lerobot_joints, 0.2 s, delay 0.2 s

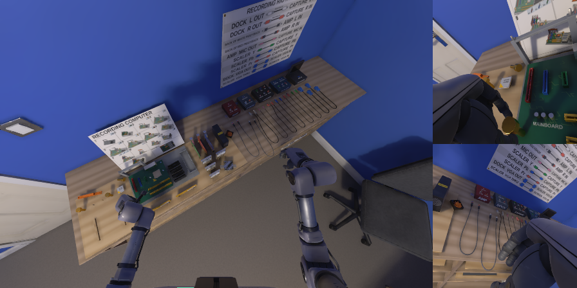R joints -7 19 124 14 -78 9, 432 -331 247, 0 0 -100, 100 2 0, 32, tips 15 23 124, 23 70 125, 5 70 126, -13 70 122, -33 70 109. L joints -29 16 102 -24 -66 86, 257 448 74, -1 0 -100, -36 -93 0, 11, tips 15 -28 124, 22 -64 125, 5 -44 74, -11 -40 66, -27 -37 59. Torso joints 776. Base. Head 0 66. Camera 220 0 926, 41 0 -91, 0 -100 0
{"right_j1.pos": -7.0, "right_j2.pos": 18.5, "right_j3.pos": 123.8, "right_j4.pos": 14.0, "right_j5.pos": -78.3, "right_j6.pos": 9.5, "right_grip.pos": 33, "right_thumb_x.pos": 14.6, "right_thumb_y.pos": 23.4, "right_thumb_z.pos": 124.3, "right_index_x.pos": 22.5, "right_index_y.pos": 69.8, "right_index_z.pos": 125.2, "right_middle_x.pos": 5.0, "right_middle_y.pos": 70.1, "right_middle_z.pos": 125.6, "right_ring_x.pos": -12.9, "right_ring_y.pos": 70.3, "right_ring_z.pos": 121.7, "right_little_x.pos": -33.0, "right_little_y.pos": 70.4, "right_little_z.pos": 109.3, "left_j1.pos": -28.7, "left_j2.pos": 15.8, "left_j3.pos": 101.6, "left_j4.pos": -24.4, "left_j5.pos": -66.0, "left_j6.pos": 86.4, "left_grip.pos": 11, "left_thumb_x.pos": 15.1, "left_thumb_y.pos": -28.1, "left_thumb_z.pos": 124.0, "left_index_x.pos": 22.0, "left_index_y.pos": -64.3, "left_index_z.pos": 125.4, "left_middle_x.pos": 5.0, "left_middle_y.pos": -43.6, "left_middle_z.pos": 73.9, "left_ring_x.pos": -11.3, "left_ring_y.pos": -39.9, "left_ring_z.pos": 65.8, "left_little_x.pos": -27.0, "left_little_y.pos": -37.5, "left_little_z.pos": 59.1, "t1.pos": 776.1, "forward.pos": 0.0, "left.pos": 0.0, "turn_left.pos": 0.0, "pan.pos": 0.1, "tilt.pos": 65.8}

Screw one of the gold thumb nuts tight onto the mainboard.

{"right_j1.pos": -7.1, "right_j2.pos": 18.7, "right_j3.pos": 123.8, "right_j4.pos": 14.0, "right_j5.pos": -78.3, "right_j6.pos": 9.5, "right_grip.pos": 33, "right_thumb_x.pos": 14.6, "right_thumb_y.pos": 23.5, "right_thumb_z.pos": 124.3, "right_index_x.pos": 22.6, "right_index_y.pos": 69.7, "right_index_z.pos": 125.2, "right_middle_x.pos": 5.0, "right_middle_y.pos": 70.5, "right_middle_z.pos": 125.2, "right_ring_x.pos": -13.3, "right_ring_y.pos": 70.3, "right_ring_z.pos": 121.7, "right_little_x.pos": -33.2, "right_little_y.pos": 70.2, "right_little_z.pos": 109.3, "left_j1.pos": -39.3, "left_j2.pos": 30.3, "left_j3.pos": 103.3, "left_j4.pos": -3.9, "left_j5.pos": -32.4, "left_j6.pos": 47.6, "left_grip.pos": 0, "left_thumb_x.pos": 16.1, "left_thumb_y.pos": -41.1, "left_thumb_z.pos": 120.0, "left_index_x.pos": 21.0, "left_index_y.pos": -48.3, "left_index_z.pos": 120.4, "left_middle_x.pos": 5.0, "left_middle_y.pos": -43.6, "left_middle_z.pos": 68.7, "left_ring_x.pos": -11.4, "left_ring_y.pos": -40.0, "left_ring_z.pos": 60.5, "left_little_x.pos": -27.0, "left_little_y.pos": -37.5, "left_little_z.pos": 55.7, "t1.pos": 776.1, "forward.pos": 0.0, "left.pos": 0.2, "turn_left.pos": 0.0, "pan.pos": 0.1, "tilt.pos": 65.8}
